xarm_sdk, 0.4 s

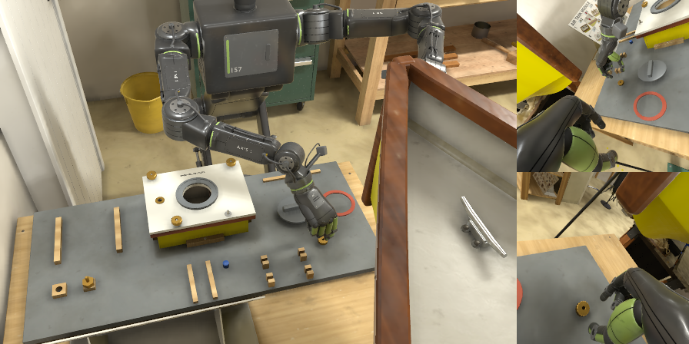R 616 56 76, 0 0 -100, 87 50 0, 23, tips 15 20 124, 15 73 125, 7 44 74, -10 41 66, -21 39 60. L 497 296 191, 1 0 -100, -68 73 -1, 22, tips 15 -21 124, 15 -73 125, 7 -43 74, -10 -40 66, -21 -39 60. Base. Camera 1373 -308 1095, -69 18 -70, 25 97 1
right.set_servo_cartesian([616.4, 56.3, 76.1, -180.0, -0.3, 119.8])
right.set_gripper_position(201)
right.move_thumb(14.8, 20.4, 124.2)
right.move_index(15.0, 72.9, 125.4)
right.move_middle(6.5, 43.5, 73.9)
right.move_ring(-9.7, 40.6, 65.9)
right.move_little(-21.0, 38.8, 59.7)
left.set_servo_cartesian([497.4, 296.0, 190.8, -179.6, 0.2, -136.8])
left.set_gripper_position(197)
left.move_thumb(15.3, -20.9, 124.3)
left.move_index(14.9, -73.1, 125.4)
left.move_middle(6.7, -43.1, 74.3)
left.move_ring(-9.7, -40.1, 66.1)
left.move_little(-21.0, -39.4, 59.8)
base.move(0.0, 0.0, 0.0)

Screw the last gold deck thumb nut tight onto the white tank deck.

right.set_servo_cartesian([616.3, 58.9, 75.6, -180.1, -0.2, 119.8])
right.set_gripper_position(203)
right.move_thumb(15.1, 20.0, 124.2)
right.move_index(14.8, 73.0, 125.6)
right.move_middle(6.5, 43.6, 74.1)
right.move_ring(-9.7, 40.6, 65.4)
right.move_little(-20.7, 38.8, 59.7)
left.set_servo_cartesian([497.4, 296.1, 190.7, -179.6, 0.3, -136.8])
left.set_gripper_position(194)
left.move_thumb(15.0, -20.2, 124.3)
left.move_index(14.9, -72.8, 125.4)
left.move_middle(6.6, -43.1, 74.5)
left.move_ring(-9.7, -40.6, 65.5)
left.move_little(-20.8, -39.4, 59.9)
base.move(0.1, 0.0, 0.0)
